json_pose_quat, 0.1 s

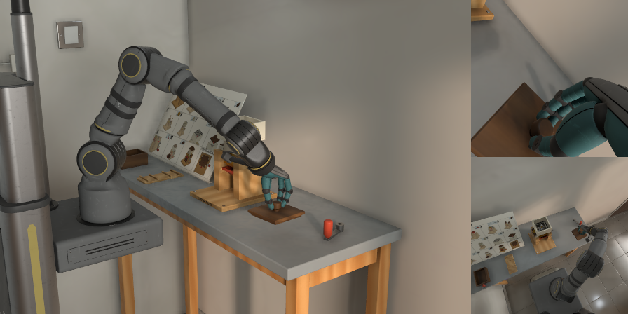R 368 -321 88, 3 -1 -100, 100 7 3, 18, tips 12 23 105, 20 53 106, 6 54 106. Base. Camera -492 -1412 610, 54 79 -28, 83 -56 -1
{"arm": {"position": [0.368, -0.321, 0.088], "rotation": [0.013, 0.683, 0.731, 0.006], "gripper": 0.018, "thumb": [0.012, 0.023, 0.105], "index": [0.020, 0.053, 0.106], "middle": [0.006, 0.054, 0.106]}, "base": [0.000, 0.000, 0.000]}

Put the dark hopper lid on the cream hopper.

{"arm": {"position": [0.384, -0.276, 0.136], "rotation": [0.009, 0.686, 0.728, 0.001], "gripper": 0.003, "thumb": [0.013, 0.033, 0.102], "index": [0.019, 0.048, 0.104], "middle": [0.006, 0.050, 0.104]}}
